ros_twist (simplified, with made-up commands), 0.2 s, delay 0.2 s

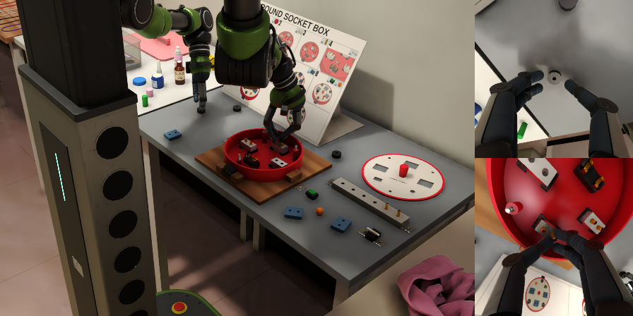R 419 12 59, -11 11 -99, -71 69 15, 0, tips 0 -9 145, 12 9 147, -12 4 145. L 393 324 39, 3 6 -100, -49 -87 -7, 33, tips 0 26 146, 12 -24 147, -12 -24 147. Base. Camera -493 -922 836, 53 65 -55, 77 -63 1

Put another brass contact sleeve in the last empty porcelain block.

right_twist: {linear: {x: 0.000, y: 0.000, z: 0.000}, angular: {x: 0.00, y: 0.00, z: 0.00}}
right_gripper: {position: 0.012}
right_thumb: {thumb_x: 0.000, thumb_y: -0.009, thumb_z: 0.003}
right_index: {index_x: 0.000, index_y: 0.008, index_z: -0.002}
right_middle: {middle_x: 0.000, middle_y: 0.016, middle_z: 0.000}
left_twist: {linear: {x: 0.000, y: 0.000, z: 0.000}, angular: {x: 0.00, y: 0.00, z: 0.00}}
left_gripper: {position: 0.033}
left_thumb: {thumb_x: 0.000, thumb_y: 0.000, thumb_z: 0.000}
left_index: {index_x: 0.000, index_y: 0.000, index_z: 0.000}
left_middle: {middle_x: 0.000, middle_y: 0.000, middle_z: 0.000}
cmd_vel: {linear: {x: 0.000, y: 0.000}, angular: {z: 0.00}}
